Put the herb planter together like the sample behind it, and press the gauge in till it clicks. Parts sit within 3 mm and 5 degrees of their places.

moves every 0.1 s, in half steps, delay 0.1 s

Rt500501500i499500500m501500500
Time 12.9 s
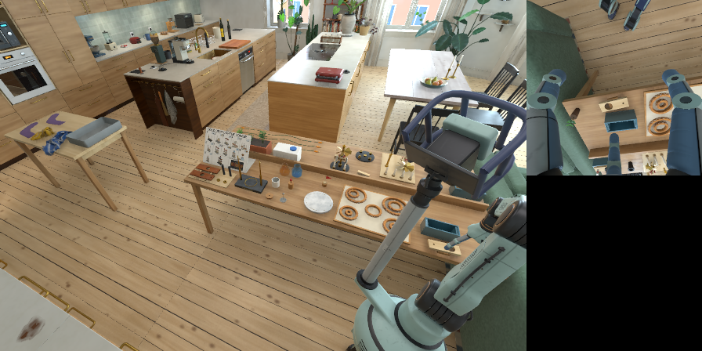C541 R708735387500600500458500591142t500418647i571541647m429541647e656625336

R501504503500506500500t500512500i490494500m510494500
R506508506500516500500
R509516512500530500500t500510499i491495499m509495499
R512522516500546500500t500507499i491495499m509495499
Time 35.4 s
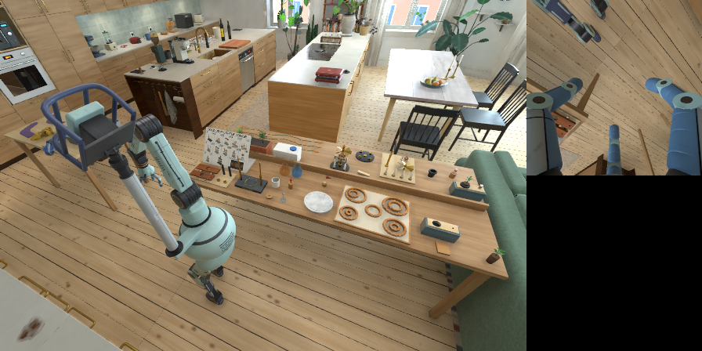C541 R307748522500600500402500520100t500442647i550529647m450529647e355628485

B561511513
B559510513
B558510513
B556510512
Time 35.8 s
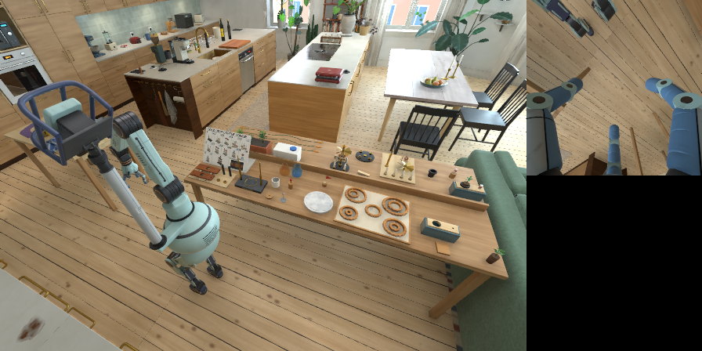C541 R283748528500600500401500516100t500442647i550529647m450529647e336628492

B553509511
B550509511
B547508510
B544507509
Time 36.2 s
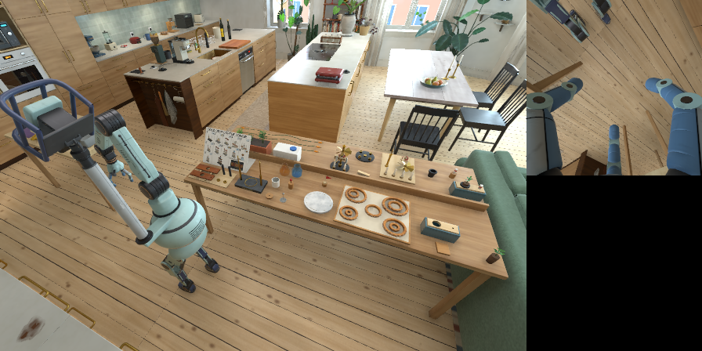C541 R258748534500600500401500513100t500442647i550529647m450529647e313628499

B542507509
B539507509
B535506508
B532505506
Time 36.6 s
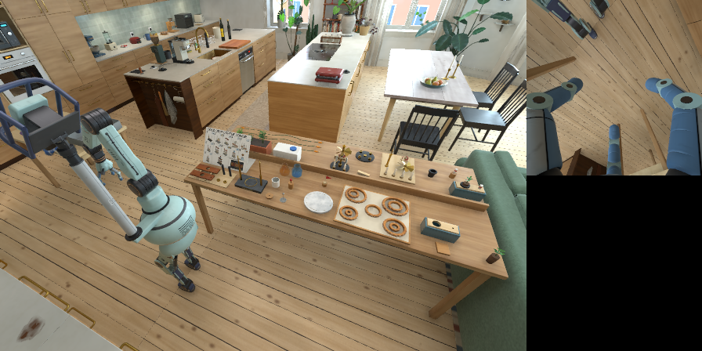C541 R239748537500600500400500510100t500442647i550529647m450529647e295628504

B529505506
B525504505
B521504505
B518503504
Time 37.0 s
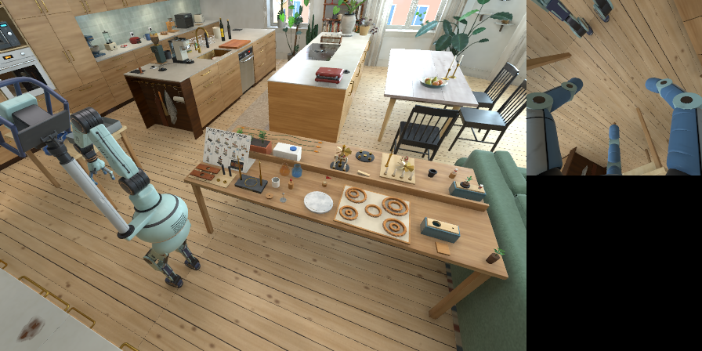C541 R224748539501600500400501508100t500442647i550529647m450529647e280628507

B515503503
B512502502
B508501502
B504500501
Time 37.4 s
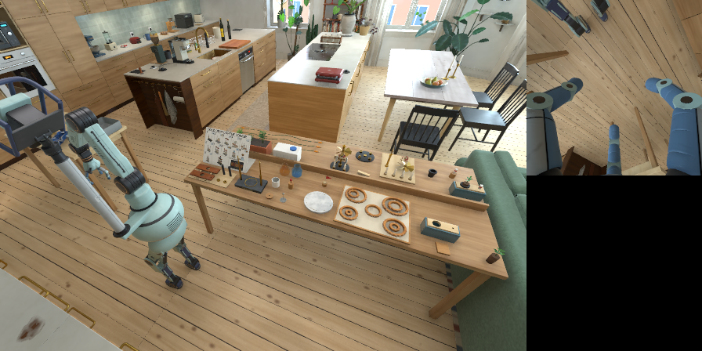C541 R219748540500600500400500507100t500442647i550529647m450529647e275628508

hold
hold
hold
hold
